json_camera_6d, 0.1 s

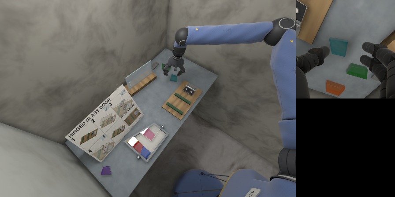R 189 -194 1106, 0 44 90, -98 -17 8, 65, tips 0 -44 176, 15 43 178, -15 43 178. Base. Camera 990, -4 -48 -88
{"arm": {"position": [0.189, -0.194, 1.106], "rotation": [-0.183, 0.884, -0.431, -0.983, -0.166, 0.077], "gripper": 0.065, "thumb": [0.000, -0.044, 0.176], "index": [0.015, 0.043, 0.178], "middle": [-0.015, 0.043, 0.178]}, "base": [0.000, 0.000, 0.000]}

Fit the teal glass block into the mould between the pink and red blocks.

{"arm": {"position": [0.202, -0.204, 1.151], "rotation": [-0.261, 0.851, -0.457, -0.965, -0.218, 0.145], "gripper": 0.065, "thumb": [0.000, -0.045, 0.177], "index": [0.015, 0.043, 0.178], "middle": [-0.015, 0.043, 0.178]}, "base": [0.000, 0.000, 0.000]}
